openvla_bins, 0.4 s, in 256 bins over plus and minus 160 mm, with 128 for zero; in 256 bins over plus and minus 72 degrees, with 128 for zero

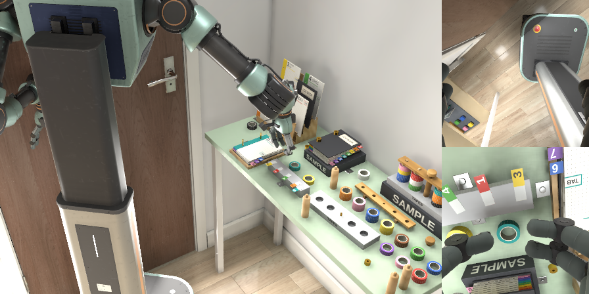R 212 7 1897, 6 79 61, -38 -55 75, 29, tips 0 -29 130, 12 18 131, -12 17 131. L -561 -4 1851, 1 81 58, 98 11 -16, 126, tips 0 75 145, 12 -74 147, -12 -74 147. Base. Camera 1206, -2 -81 -58

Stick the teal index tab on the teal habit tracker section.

136 150 101 129 134 130 34 128 134 128 128 127 128 128 126 128 128 128 128 128 128 128 255 128 128 128 128 128 128 128 128 128 128 128 128
